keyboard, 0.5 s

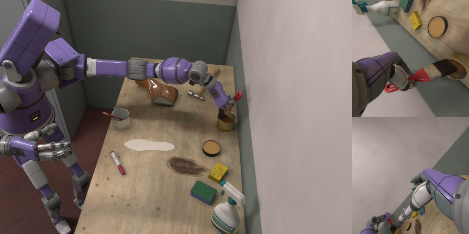R -324 736 614, 81 8 58, 59 -15 -80, 96, tips 15 -12 123, 21 106 124, 4 106 125, -13 107 122. L 293 924 996, 78 50 37, -20 -37 91, 7, tips 16 -31 124, 15 -60 126, 7 -45 63, -10 -43 55. Camera 1146, 3 72 69, 100 -5 0

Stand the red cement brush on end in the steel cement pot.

L> d17 f1 s3 i3 e1 l5 x7 thumb -2 12 6 index -3 -11 5
